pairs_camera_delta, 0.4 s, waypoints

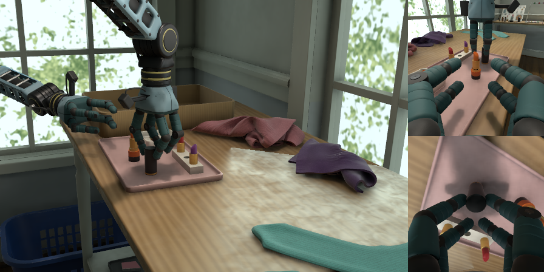R -96 26 966, -2 96 30, -76 -20 61, 21, tips 19 -18 131, 19 19 131, -19 11 129, -19 -11 128. L -230 -37 1074, 78 26 -56, -62 22 -76, 37, tips 18 27 131, 19 -27 131, -19 -26 131, -19 26 131. Camera 1126, 2 -96 -29

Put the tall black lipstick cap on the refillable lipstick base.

R: position x=-1 y=-27 z=-4 rotation rx=+0.4 ry=-0.1 rz=+0.5 grip=-18 thumb thumb_x=+0 thumb_y=+27 thumb_z=-14 index index_x=+0 index_y=-39 index_z=-25 middle middle_x=+0 middle_y=-30 middle_z=-21 ring ring_x=+0 ring_y=+30 ring_z=-21 | L: position x=+0 y=+0 z=+0 rotation rx=+0.0 ry=-0.1 rz=+0.4 grip=+1 thumb thumb_x=+0 thumb_y=+0 thumb_z=+0 index index_x=+0 index_y=+0 index_z=+0 middle middle_x=+0 middle_y=+0 middle_z=+0 ring ring_x=+0 ring_y=+0 ring_z=+0
